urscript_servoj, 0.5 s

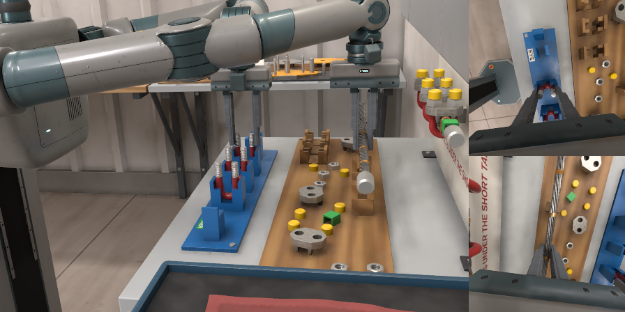R joints 96 -12 -84 22 -92 97 -58, 779 50 104, 0 0 -100, -100 -6 0, 16. L joints 100 34 -92 118 -81 89 -3, 513 120 84, 0 0 -100, 100 6 0, 46. Torso joints 613. Camera 818 -1006 447, -27 91 -33, 96 26 -6
servoj([1.6768, -0.2169, -1.4710, 0.3912, -1.6077, 1.6902, -1.0168]) # right
rq_move(223) # right
servoj([1.7534, 0.5909, -1.6118, 2.0601, -1.4147, 1.5509, -0.0466]) # left
rq_move(163) # left
set_torso([0.613])

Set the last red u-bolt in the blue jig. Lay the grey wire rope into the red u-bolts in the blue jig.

servoj([1.6814, -0.2138, -1.4712, 0.4011, -1.6079, 1.6961, -1.0101]) # right
rq_move(255) # right
servoj([1.7611, 0.5900, -1.6054, 2.0579, -1.4027, 1.5566, -0.0472]) # left
rq_move(137) # left
